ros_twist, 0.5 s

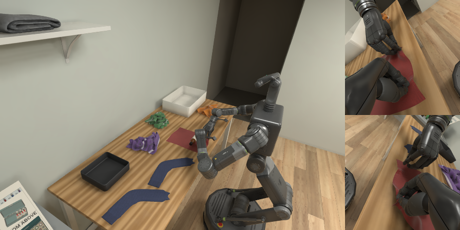R 373 -107 42, 0 2 -100, 18 98 2, 0, tips 14 50 120, 23 55 125, 3 57 124, -12 51 122, -28 54 110. L 374 39 42, 0 -2 -100, -16 99 -2, 0, tips 13 -41 124, 22 -51 126, 3 -52 125, -12 -53 122, -28 -55 109. Base. Camera 20 1278 1052, 39 -77 -50, -88 -48 5

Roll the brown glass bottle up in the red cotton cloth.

right_twist: {linear: {x: 0.000, y: 0.000, z: 0.000}, angular: {x: 0.00, y: 0.00, z: 0.00}}
right_gripper: {position: 0.000}
right_thumb: {thumb_x: 0.000, thumb_y: 0.000, thumb_z: 0.000}
right_index: {index_x: 0.000, index_y: 0.000, index_z: 0.000}
right_middle: {middle_x: 0.000, middle_y: 0.000, middle_z: 0.000}
right_ring: {ring_x: 0.000, ring_y: 0.000, ring_z: 0.000}
right_little: {little_x: 0.000, little_y: 0.000, little_z: 0.000}
left_twist: {linear: {x: -0.004, y: -0.010, z: -0.006}, angular: {x: -0.01, y: 0.00, z: -0.08}}
left_gripper: {position: 0.017}
left_thumb: {thumb_x: 0.003, thumb_y: 0.015, thumb_z: 0.000}
left_index: {index_x: -0.005, index_y: -0.016, index_z: -0.002}
left_middle: {middle_x: 0.002, middle_y: -0.015, middle_z: -0.002}
left_ring: {ring_x: 0.000, ring_y: -0.016, ring_z: 0.000}
left_little: {little_x: -0.001, little_y: -0.018, little_z: 0.000}
cmd_vel: {linear: {x: 0.000, y: 0.000}, angular: {z: 0.000}}
